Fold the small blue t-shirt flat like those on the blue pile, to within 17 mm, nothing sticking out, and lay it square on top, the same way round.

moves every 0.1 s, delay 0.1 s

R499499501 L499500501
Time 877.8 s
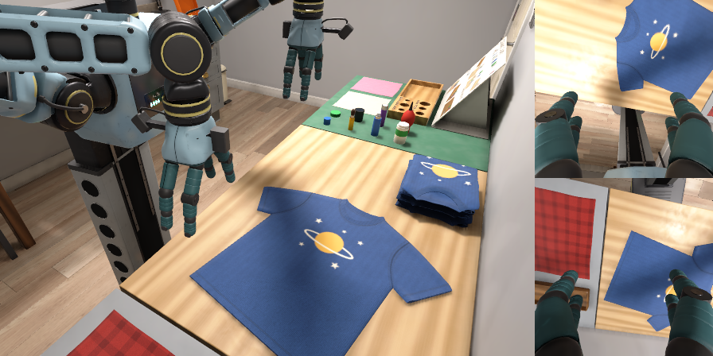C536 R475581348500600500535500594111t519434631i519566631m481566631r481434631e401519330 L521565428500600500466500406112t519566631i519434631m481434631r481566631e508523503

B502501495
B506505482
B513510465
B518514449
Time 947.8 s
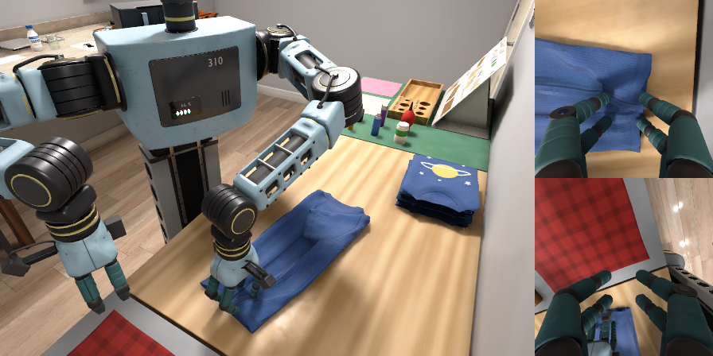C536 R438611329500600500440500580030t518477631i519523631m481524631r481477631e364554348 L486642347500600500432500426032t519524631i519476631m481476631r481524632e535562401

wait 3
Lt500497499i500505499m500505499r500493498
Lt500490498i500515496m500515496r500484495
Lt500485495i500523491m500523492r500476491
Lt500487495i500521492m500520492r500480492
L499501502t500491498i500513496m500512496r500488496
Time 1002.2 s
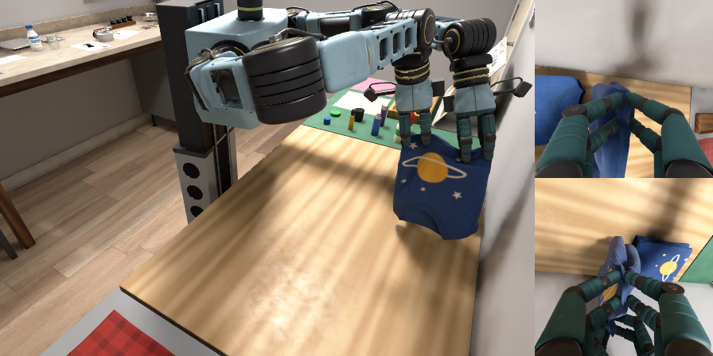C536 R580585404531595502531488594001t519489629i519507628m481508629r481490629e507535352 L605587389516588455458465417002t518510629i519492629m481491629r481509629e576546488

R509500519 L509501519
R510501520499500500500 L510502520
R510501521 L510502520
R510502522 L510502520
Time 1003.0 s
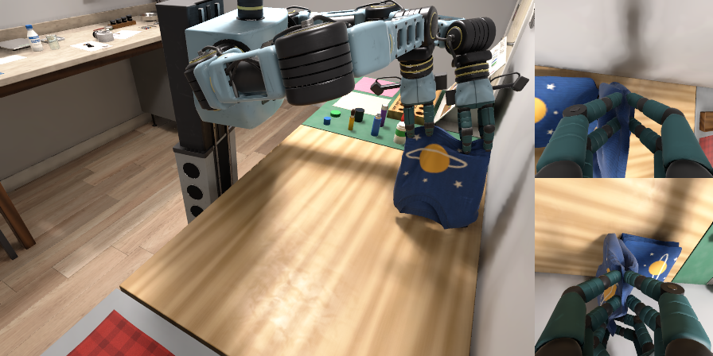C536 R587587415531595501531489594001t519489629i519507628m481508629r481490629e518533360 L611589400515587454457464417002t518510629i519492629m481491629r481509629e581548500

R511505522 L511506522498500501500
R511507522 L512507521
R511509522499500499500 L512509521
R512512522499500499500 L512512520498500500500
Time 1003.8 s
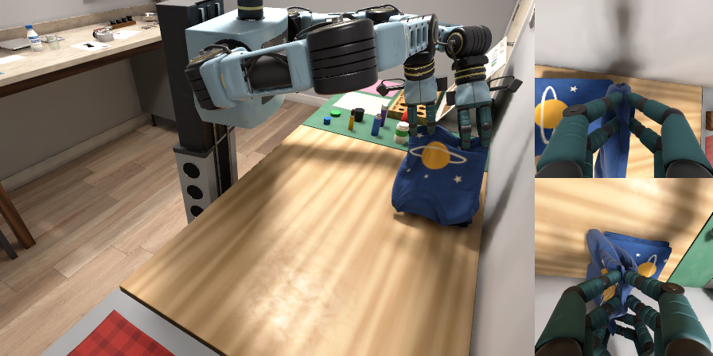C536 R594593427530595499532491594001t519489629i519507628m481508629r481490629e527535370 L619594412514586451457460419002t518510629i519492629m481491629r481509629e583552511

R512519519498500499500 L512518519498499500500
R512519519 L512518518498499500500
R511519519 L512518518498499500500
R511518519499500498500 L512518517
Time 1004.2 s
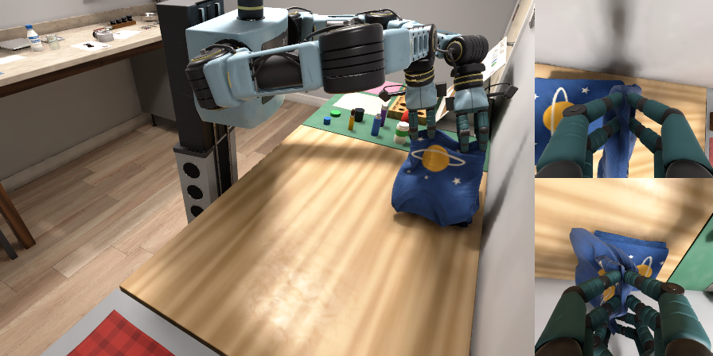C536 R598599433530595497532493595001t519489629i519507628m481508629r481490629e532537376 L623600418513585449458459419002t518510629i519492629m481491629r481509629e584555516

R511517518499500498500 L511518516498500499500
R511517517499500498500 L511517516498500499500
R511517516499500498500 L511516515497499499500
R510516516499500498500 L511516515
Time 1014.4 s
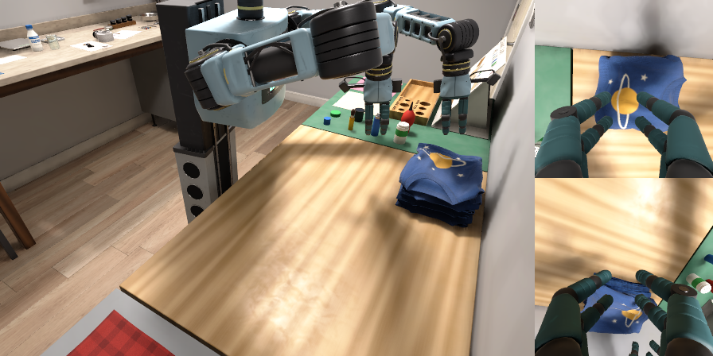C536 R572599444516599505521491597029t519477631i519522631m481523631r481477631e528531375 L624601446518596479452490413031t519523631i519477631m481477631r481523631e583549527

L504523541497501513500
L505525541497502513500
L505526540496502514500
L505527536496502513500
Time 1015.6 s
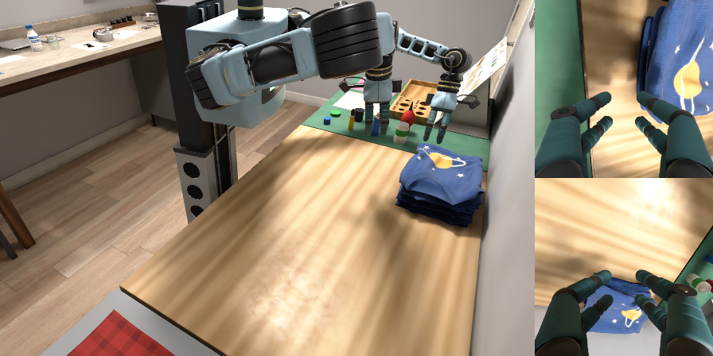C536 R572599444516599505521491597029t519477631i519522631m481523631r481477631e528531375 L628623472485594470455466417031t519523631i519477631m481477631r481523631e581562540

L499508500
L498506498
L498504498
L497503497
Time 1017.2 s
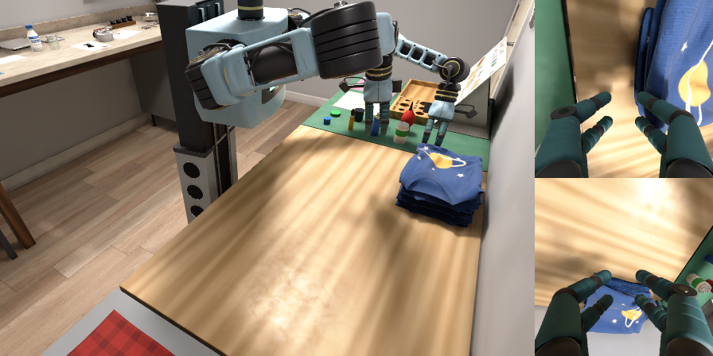C536 R572599444516599505521491597029t519477631i519522631m481523631r481477631e528531375 L626628468484594470455466417031t519523631i519477631m481477631r481523631e581565538

L496499494
L496499494
L495499494
L495499494
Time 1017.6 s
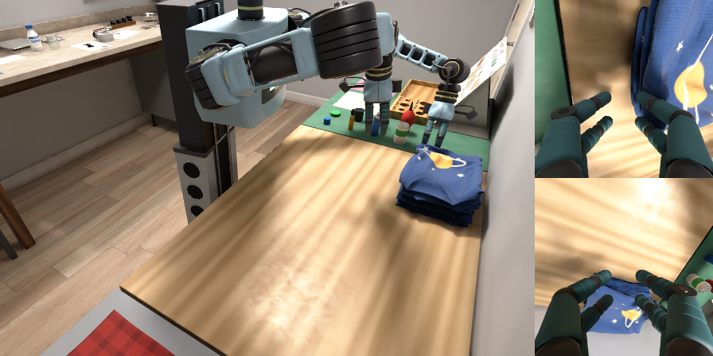C536 R572599444516599505521491597029t519477631i519522631m481523631r481477631e528531375 L625628466484594470455466417030t519523631i519477631m481477631r481523631e581565538

L495499494
hold
hold
hold
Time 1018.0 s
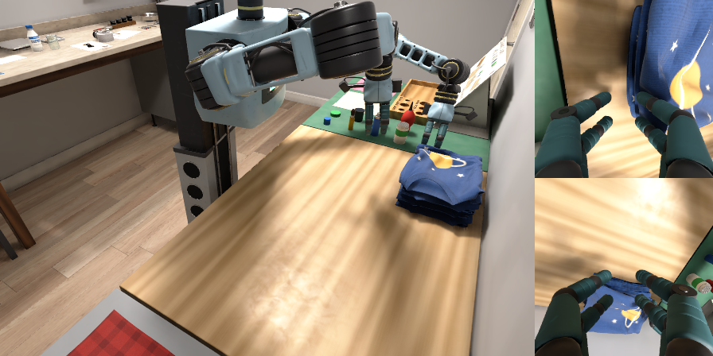C536 R572599444516599505521491597029t519477631i519522631m481523631r481477631e528531375 L624628464484594470455466417030t519523631i519477631m481477631r481523631e581565537

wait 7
L500499501
L501499502
L502498504t499500500
L502497504
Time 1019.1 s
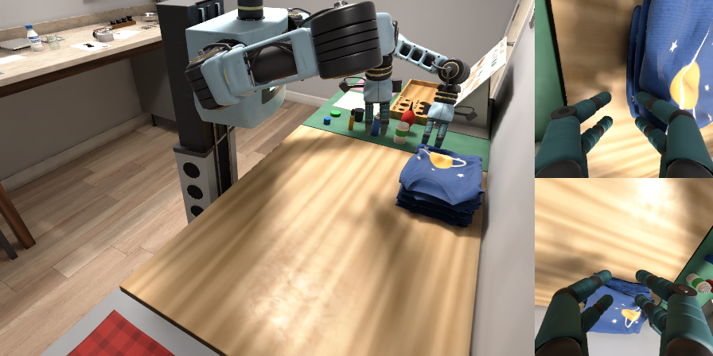C536 R572599444516599505521491597029t519477631i519522631m481523631r481477631e528531375 L624628464483594470455466417030t519523631i519477631m481477631r481523631e582565537

L502495504501500500500
L501493504501500499500t500506500i500495500m500494500r500505500
L500491502502500499500t501513500i500487500m500487500r500513500
L499488501503500498500i500488500r500512500
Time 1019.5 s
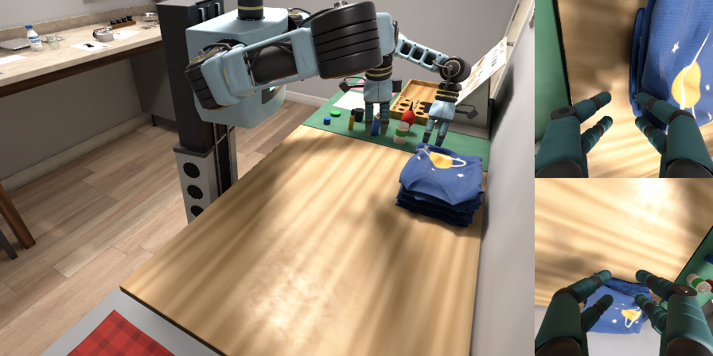C536 R572599444516599505521491597029t519477631i519522631m481523631r481477631e528531375 L625627466484594470455466417032t518524631i519476631m481476631r481524631e581564537

L499482500504500497500
L499475500505500496500e501484499
L499470499506500495500
L498467498507500495500
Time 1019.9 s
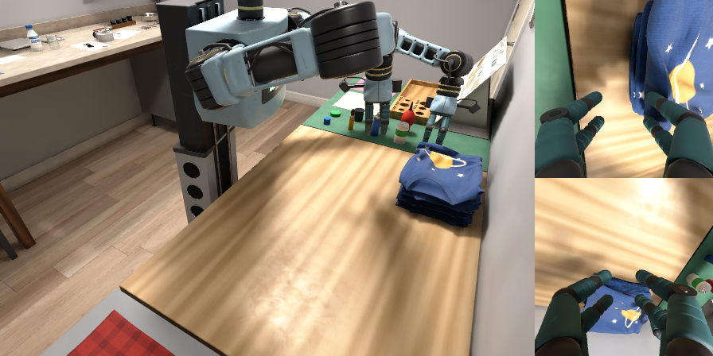C536 R572599444516599505521491597029t519477631i519522631m481523631r481477631e528531375 L625622466486595474454470416055t519536631i519465631m481465631r481535631e582561538

L495465494508500494500
L492465488508499493500
L487466479509499493500
L483468471509500492500
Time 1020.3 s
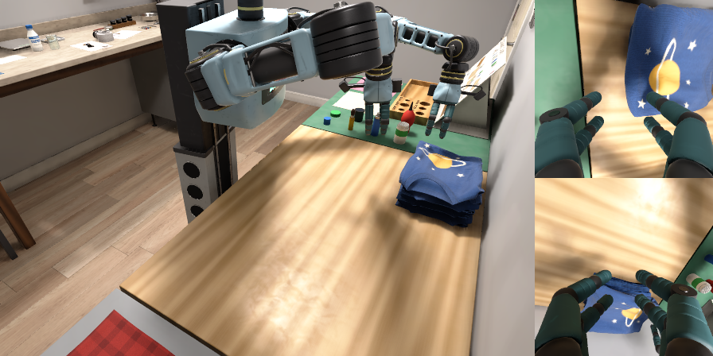C536 R572599444516599505521491597029t519477631i519522631m481523631r481477631e528531375 L624612465492598481453480414055t519536631i519464631m481464631r481536631e582555536

L480474465508500493500
L480481463507500493500
L480488463506500495500
L481493464505500496500
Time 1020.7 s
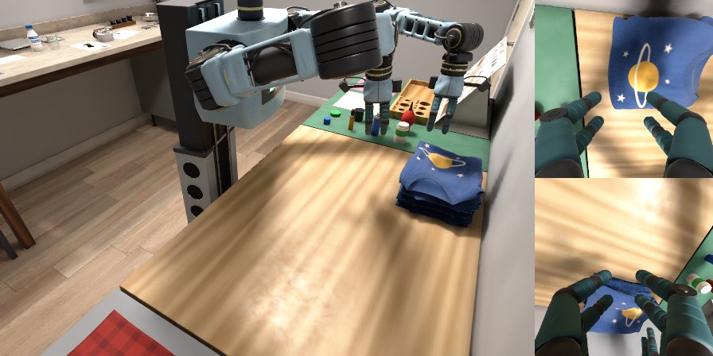C536 R572599444516599505521491597029t519477631i519522631m481523631r481477631e528531375 L620604456500600490452491412055t519536631i519464631m481464631r481536631e583550529

L481495464504500497500
L482496465503500497500
L482497466502500497500
L484498469
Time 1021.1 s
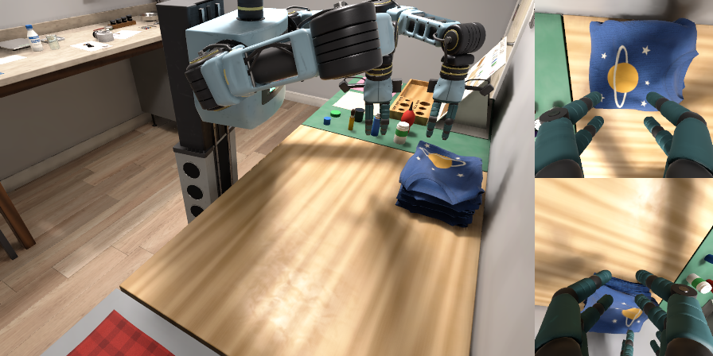C536 R572599444516599505521491597029t519477631i519522631m481523631r481477631e528531375 L614602443504600496452498412055t519536631i519464631m481464631r481536631e583547516

L488499478
hold
hold
L498500499500500500500
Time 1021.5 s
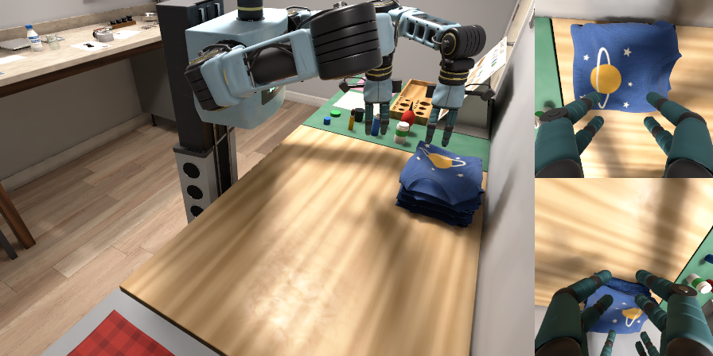C536 R572599444516599505521491597029t519477631i519522631m481523631r481477631e528531375 L611601436506600497452500412055t519536631i519464631m481464631r481536631e583547511

hold
hold
L496506500501500500500
L494513500501500501500
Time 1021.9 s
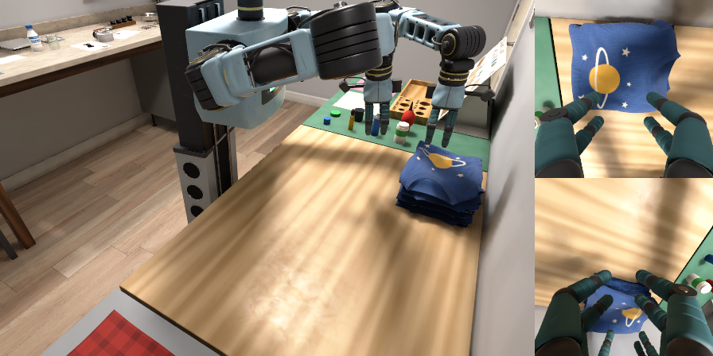C536 R572599444516599505521491597029t519477631i519522631m481523631r481477631e528531375 L610602436506600497452500412055t519536631i519464631m481464631r481536631e583547511

L491520500502500502500
L490523500502500503500
L491525500
L492525500501500502500
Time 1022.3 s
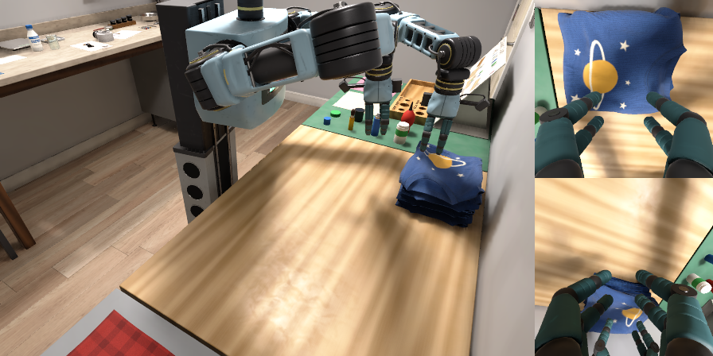C536 R572599444516599505521491597029t519477631i519522631m481523631r481477631e528531375 L608608436503600499452500412055t519536631i519464631m481464631r481536631e583549510

L493525500501500502500e500510497
L494524501501500502500e500508496
L496522501
L497520500501500501500
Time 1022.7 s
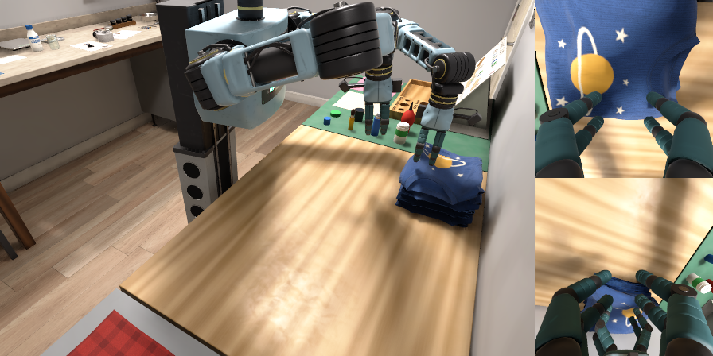C536 R572599444516599505521491597029t519477631i519522631m481523631r481477631e528531375 L606615436501600500452500412055t519536631i519464631m481464631r481536631e583552509

L497517500
L498514500
L498511500
L499508500
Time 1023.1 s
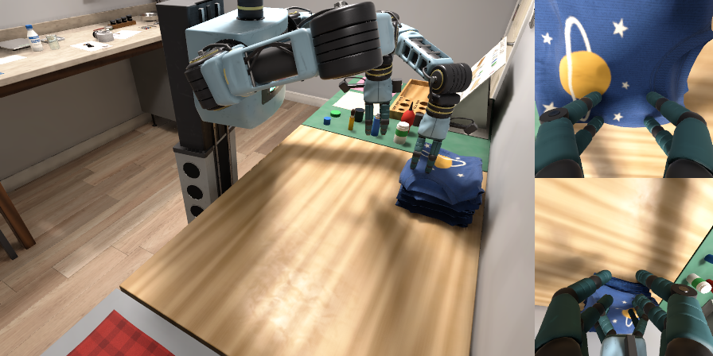C536 R572599444516599505521491597029t519477631i519522631m481523631r481477631e528531375 L606621436500600501452501412055t519536631i519464631m481464631r481536631e583555508

L499506501
L499505501
hold
hold
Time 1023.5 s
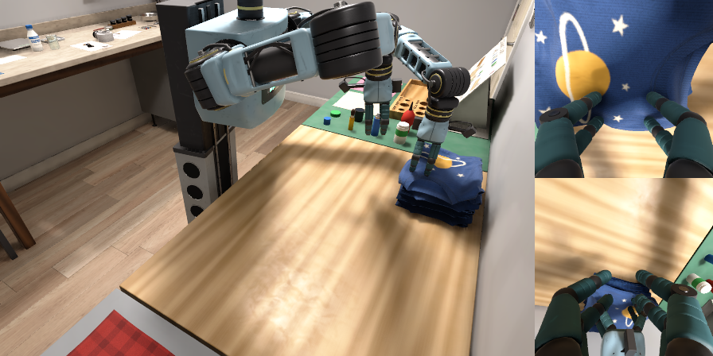C536 R572599444516599505521491597029t519477631i519522631m481523631r481477631e528531375 L606623436500600501452501412055t519536631i519464631m481464631r481536631e583556508

hold
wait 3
L499502500499500501500
hold
Lt499500500m500499500r500501500
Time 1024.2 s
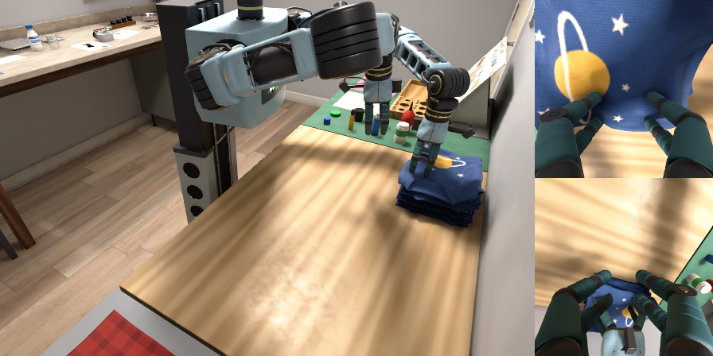C536 R572599444516599505521491597029t519477631i519522631m481523631r481477631e528531375 L606624436500600500452500412055t519536631i519464631m481464631r481536631e583556508

hold
Lm500499500
Lm500499499
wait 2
L499501501t501501500m500499500
Lr500501499
Lt501501499
Lm500499500
Lr500501500
hold
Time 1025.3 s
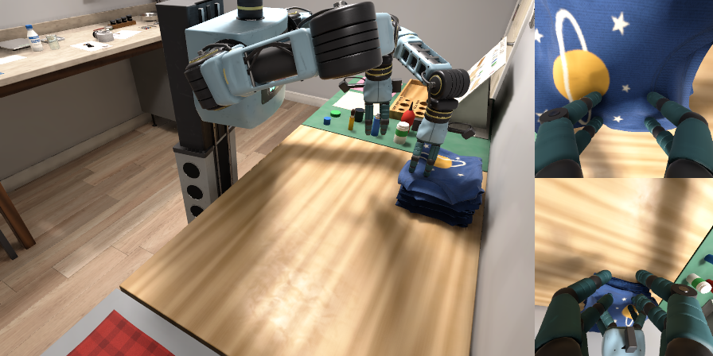C536 R572599444516599505521491597029t519477631i519522631m481523631r481477631e528531375 L606624436499600500452499412056t519537630i519464631m481464631r481536630e583557508

Lm500499501
Lt499500501r500501501
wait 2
Li500499499
hold
Lr500500501
Li500499500
L499501499t500499500
L499501499500500499500
L498501498t501500500r500500499
L498501498i500500501
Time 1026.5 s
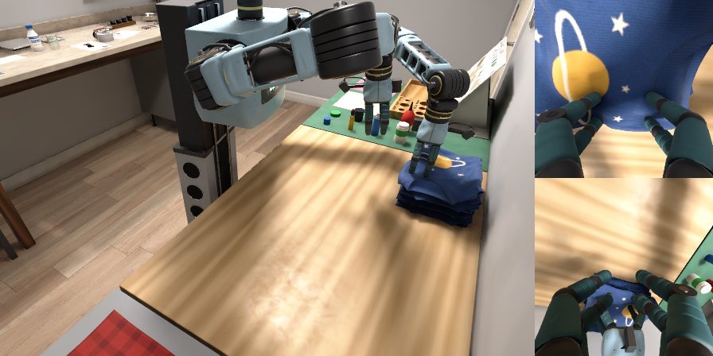C536 R572599444516599505521491597029t519477631i519522631m481523631r481477631e528531375 L606624436500600500452500412056t518536631i519463630m481464631r481536632e583557508

L497500497r500501499
L497501497
L497501497
L497501497
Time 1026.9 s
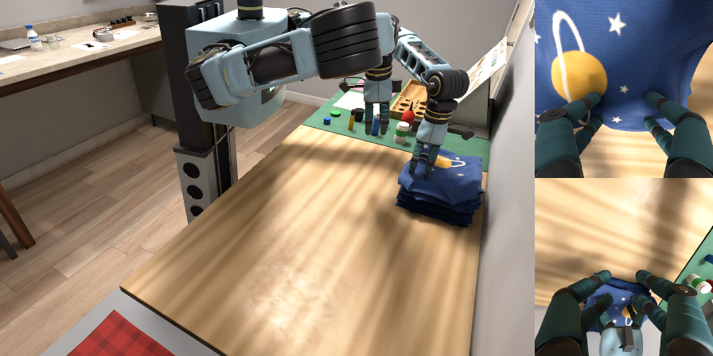C536 R572599444516599505521491597029t519477631i519522631m481523631r481477631e528531375 L605624435500600500452500412056t519536631i519463631m481463631r481535631e583557508

L497500497r500502500
L497500497t499501500i500501500m500501499
L497501497
L497501497
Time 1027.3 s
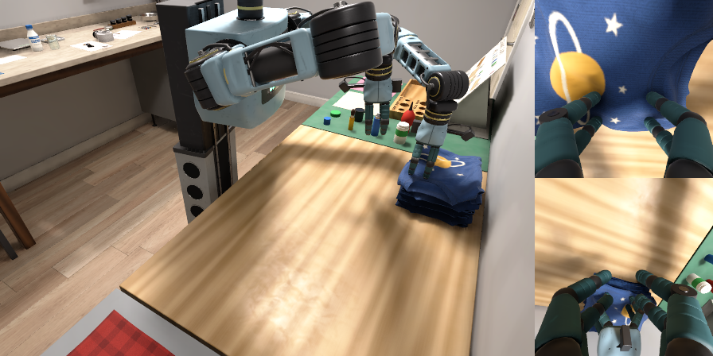C536 R572599444516599505521491597029t519477631i519522631m481523631r481477631e528531375 L605624434500600500452500412057t519536631i519463631m481463631r481536631e583557507

L498501497i500502500m500501500r500501501
hold
L498501498m500502500
hold
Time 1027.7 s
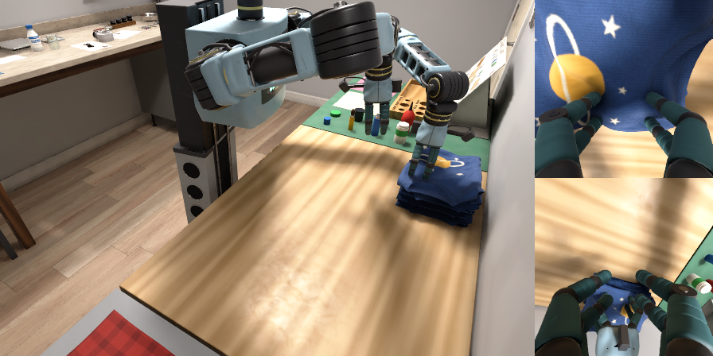C536 R572599444516599505521491597029t519477631i519522631m481523631r481477631e528531375 L605624433500600500453500412056t518536631i519463631m481463631r481536631e583557506

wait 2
Lt501501500i500502500
Lm500502501
Li500502499
Lt500501500
hold
Lm500501500r500502500
hold
Lr500502499
L498501499
L498501498
L497501497i500501501r500501500
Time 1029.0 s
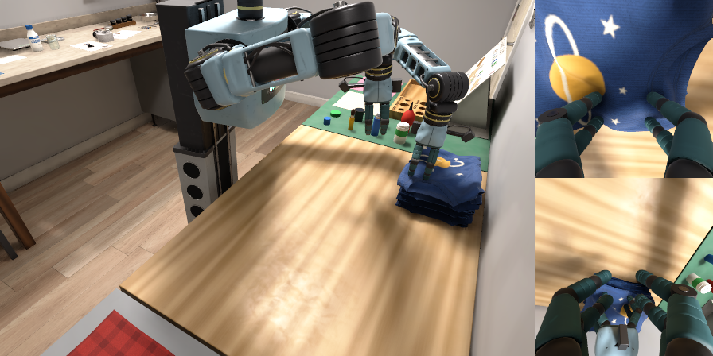C536 R572599444516599505521491597029t519477631i519522631m481523631r481477631e528531375 L604625433500600500452500412055t519536631i519465630m481464632r481537631e583557506

L497501497
L497501497i500501501m500501499
L497501497
L497501497t499501500i500501500
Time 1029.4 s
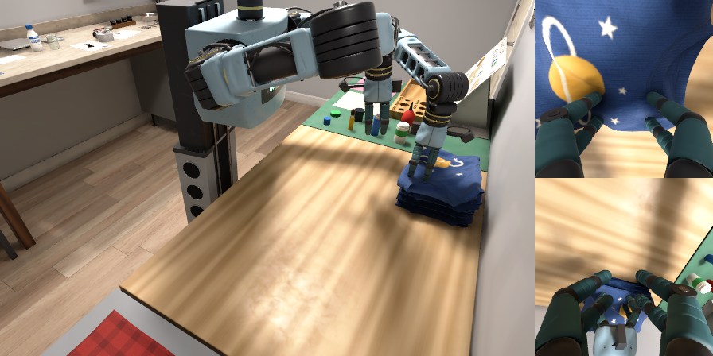C536 R572599444516599505521491597029t519477631i519522631m481523631r481477631e528531375 L604625432500600500452500412056t519536631i519464631m481464631r481537631e583557505

L497501497m500501500
L497501497r500500501
L497501497
L497501497m500501500
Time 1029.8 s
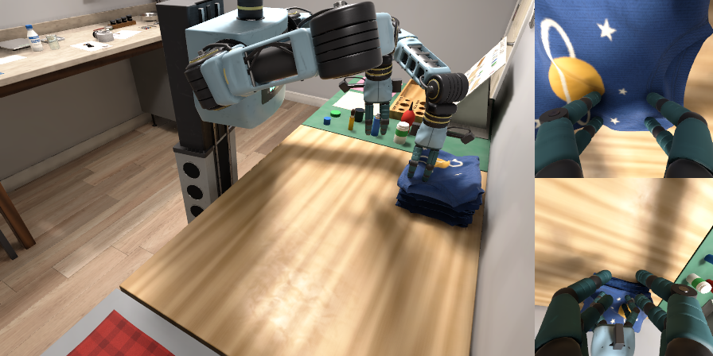C536 R572599444516599505521491597029t519477631i519522631m481523631r481477631e528531375 L603625432500600500452500412057t518536631i519463631m481464631r481536631e582557504

L497501496
L497501496t501500500
L496501496
Li500502499r500502500
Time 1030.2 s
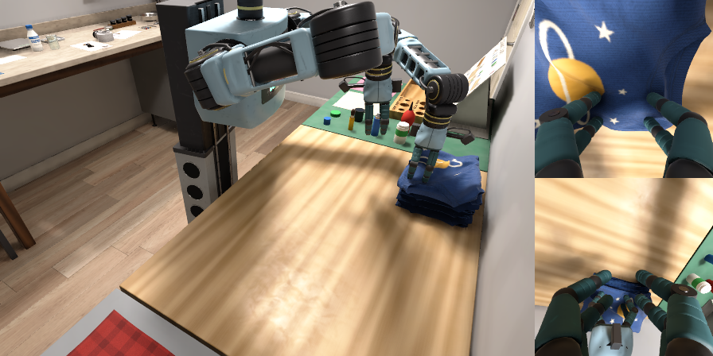C536 R572599444516599505521491597029t519477631i519522631m481523631r481477631e528531375 L603625430500600500452500412057t519536631i519463631m481464631r481535631e582557503

L497501498i500503499
hold
L498501499
Li500502500
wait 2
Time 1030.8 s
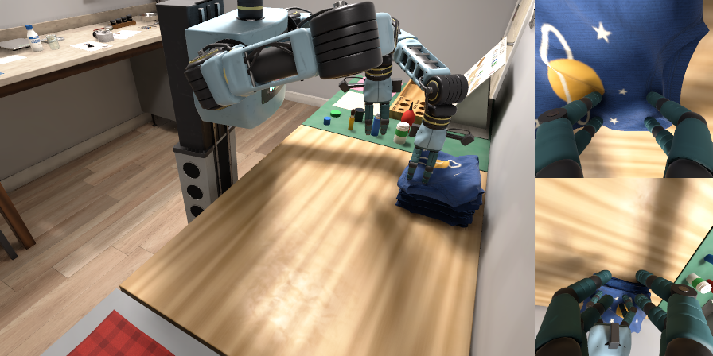C536 R572599444516599505521491597029t519477631i519522631m481523631r481477631e528531375 L603625430500600500452500412056t519536631i519464631m481463631r481536631e582557503

Lm500501501
L499499500
Li500502501
L498499500500500501500t499501501m500502500
L498497499
L498495499
L499492500
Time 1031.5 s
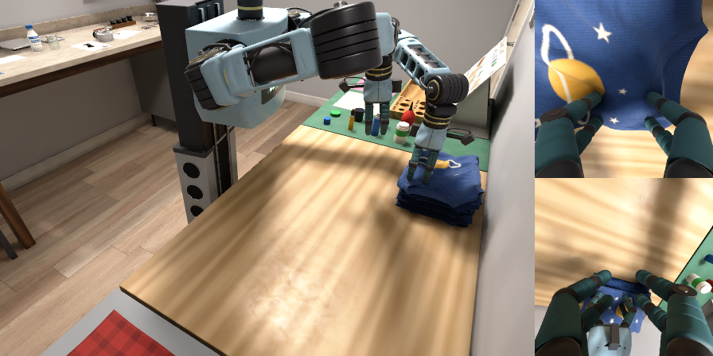C536 R572599444516599505521491597029t519477631i519522631m481523631r481477631e528531375 L602625430500600500452500412056t518537632i519464631m481464632r481536631e582557503

L499490500i500501500r500500499
L499487501t501499500r500499500
L499485500t501499499i500499500m500499500
L501481501500500499500
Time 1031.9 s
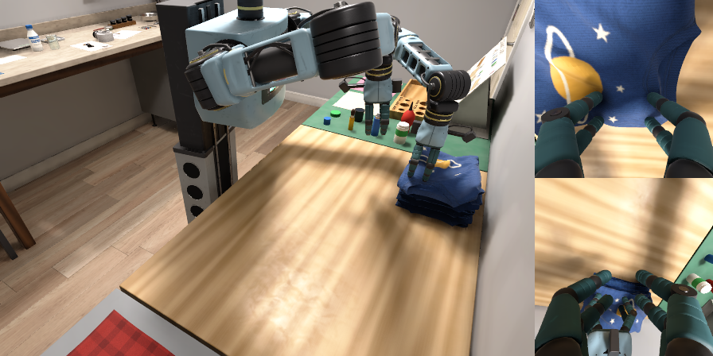C536 R572599444516599505521491597029t519477631i519522631m481523631r481477631e528531375 L602622430499600500452500412055t518537632i519465632m481465631r481537631e582556503

L503478501499500498500
L506474501498500496500
L509471501497500494500
L512470501496500493500
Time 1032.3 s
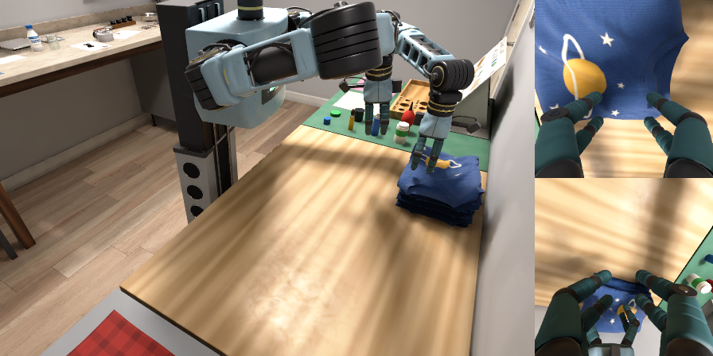C536 R572599444516599505521491597029t519477631i519522631m481523631r481477631e528531375 L603616430501600499452500412055t519536631i519465632m481464631r481536631e582553504

L514470501496500492500
L515473501496500492500
L515476500496500492500
L514479500496500492500
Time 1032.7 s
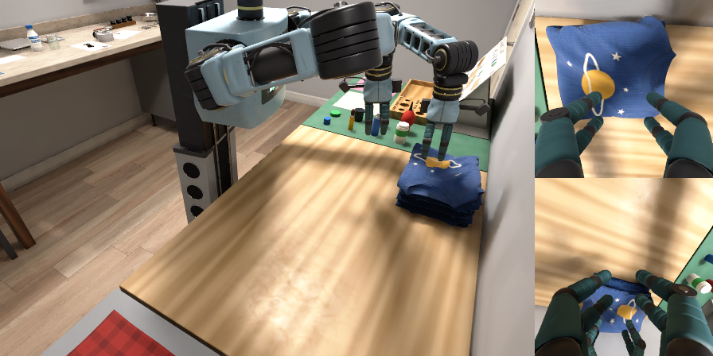C536 R572599444516599505521491597029t519477631i519522631m481523631r481477631e528531375 L609606430510599494452500412055t519536631i519465632m481464631r481536631e582548507

L515481500496500492500
L515483501496500492500
L515485500496500493500
L514487500496500493500
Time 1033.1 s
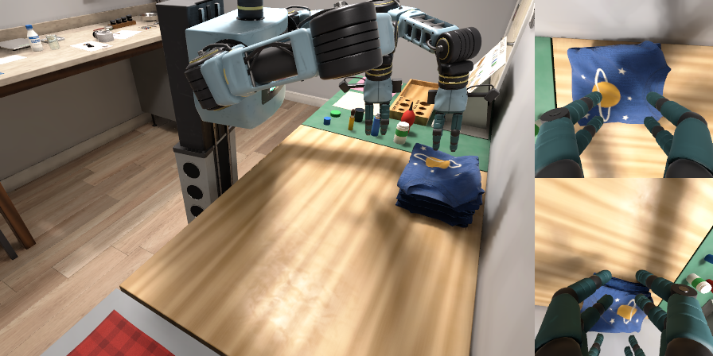C536 R572599444516599505521491597029t519477631i519522631m481523631r481477631e528531375 L613601430517598491452500412055t519536631i519465632m481464631r481536631e582546509

L513490500496500493500
L509493500
hold
hold
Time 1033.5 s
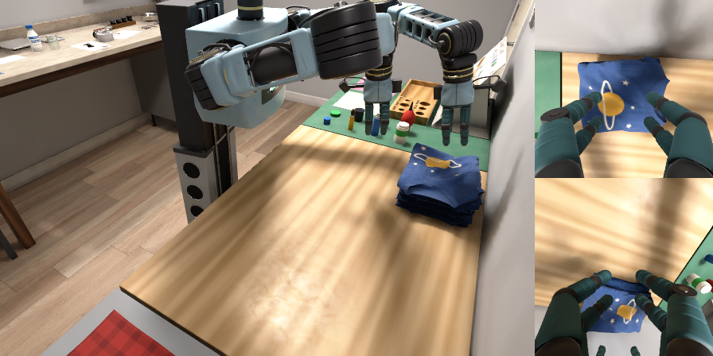C536 R572599444516599505521491597029t519477631i519522631m481523631r481477631e528531375 L618597430524596487452500412055t519536631i519465632m481464631r481536631e582545510

hold
hold
L504502500498500497500t500502500i500498500m500498500r500502500
L510504499497500494500t500503500i500496500m500497500r500504500
L515507498496500492500
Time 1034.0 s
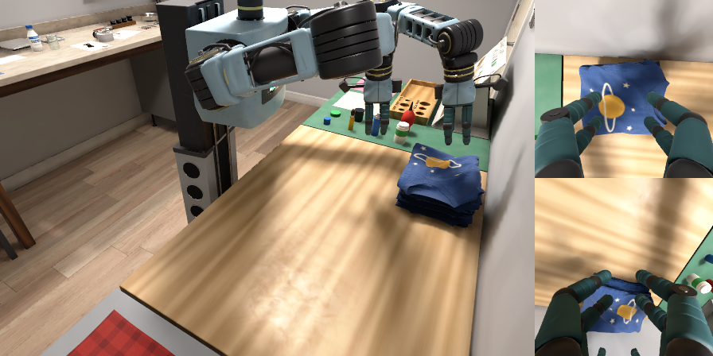C536 R572599444516599505521491597029t519477631i519522631m481523631r481477631e528531375 L619597429526596486452500412056t519536631i519464632m481464631r481536631e582544511

L518509497495500491500t500504500i500496500m500496500r500504500
L520512496495500490500
L520514495494500490500t500503500i500497500m500497500r500503500
L519515495494500490500
